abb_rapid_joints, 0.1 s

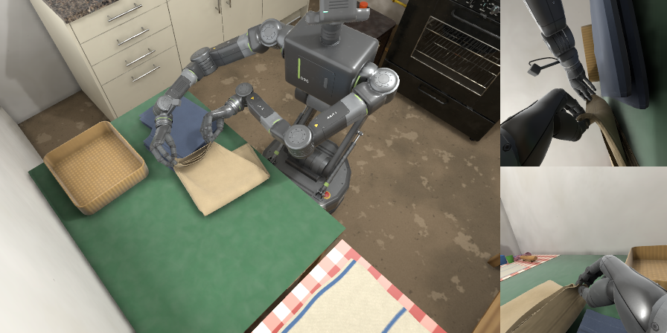R joints 50 50 -37 82 120 -32 -10, 638 -229 855, 18 83 -52, 93 3 37, 0, tips 13 45 122, 23 54 126, 4 57 127, -13 48 122, -28 50 110. L joints 79 -18 -98 87 -11 -102 32, 489 -188 858, 79 48 -39, -59 75 -29, 0, tips 16 -45 122, 16 -60 126, 4 -56 125, -12 -51 122, -27 -53 110. Torso joints 178. Base. Camera 985 401 1871, -41 -34 -85, -63 78 0
T_ROB_R: MoveAbsJ [50.3,50.1,-37.4,81.5,119.5,-32.3,-10.4], vmax, fine, tool0;
T_ROB_R: g_MoveTo 0.0;
T_ROB_R: Set_thumb [13.2,45.2,121.8];
T_ROB_R: Set_index [23.4,53.8,125.7];
T_ROB_R: Set_middle [4.2,57.1,126.5];
T_ROB_R: Set_ring [-12.8,48.4,121.8];
T_ROB_R: Set_little [-27.7,49.6,109.6];
T_ROB_L: MoveAbsJ [78.8,-18.3,-97.9,86.5,-11.4,-102.0,32.0], vmax, fine, tool0;
T_ROB_L: g_MoveTo 0.0;
T_ROB_L: Set_thumb [16.4,-45.1,121.6];
T_ROB_L: Set_index [15.8,-60.3,125.6];
T_ROB_L: Set_middle [3.7,-56.3,124.8];
T_ROB_L: Set_ring [-12.5,-51.1,121.6];
T_ROB_L: Set_little [-27.1,-53.0,109.6];
Set_torso [178.0];
Set_base [0.0,0.0,0.0];

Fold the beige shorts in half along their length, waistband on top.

T_ROB_R: MoveAbsJ [50.1,50.5,-37.0,81.5,119.9,-32.7,-10.7], vmax, fine, tool0;
T_ROB_R: Set_thumb [18.9,72.5,106.5];
T_ROB_R: Set_index [19.3,35.0,115.9];
T_ROB_R: Set_middle [4.5,44.4,119.9];
T_ROB_R: Set_ring [-12.6,47.5,121.4];
T_ROB_L: MoveAbsJ [77.6,-18.9,-97.3,85.6,-12.8,-101.6,31.1], vmax, fine, tool0;
T_ROB_L: Set_thumb [19.4,-71.1,107.6];
T_ROB_L: Set_index [19.4,-38.4,116.4];
T_ROB_L: Set_middle [4.5,-47.2,120.3];
T_ROB_L: Set_ring [-12.5,-51.0,121.7];
T_ROB_L: Set_little [-27.0,-52.9,109.6];
Set_base [0.0,0.1,0.0];
